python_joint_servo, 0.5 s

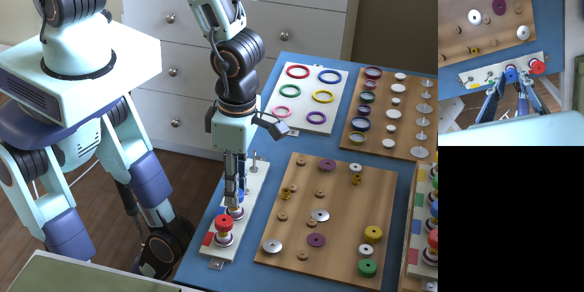R joints 7 28 8 124 -8 28 -14, 424 3 80, 0 0 -100, 36 -93 0, 31. Torso joints 374. Base. Camera 949 -699 873, -49 61 -62, 78 63 0
arm.servo_j([0.120, 0.484, 0.145, 2.167, -0.141, 0.495, -0.239])
arm.gripper.move(0.031)
torso.move(0.374)
base.move(0.000, 0.000, 0.000)

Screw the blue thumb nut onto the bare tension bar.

arm.servo_j([0.018, 0.480, 0.029, 2.166, -0.031, 0.492, 0.105])
arm.gripper.move(0.019)
